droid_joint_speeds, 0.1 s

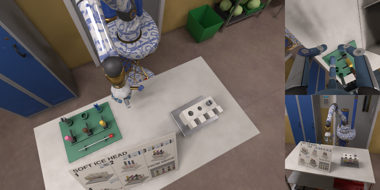R joints 74 32 50 108 -28 45 55, 457 -255 160, 17 -2 -99, 39 -91 8, 34, tips 0 -25 147, 21 12 147, -22 13 147. Torso joints 577. Base. Camera 747 -327 886, -34 20 -92, 54 84 -2

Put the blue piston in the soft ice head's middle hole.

[0.49, 0.08, -0.06, -0.01, 0.05, -0.09, -0.56, 0.76, 0.000, 0.000, 0.000, 0.000, 0.000, 0.000, 0.000, 0.000, 0.000, 0.000, 0.000, 0.000, 0.00]
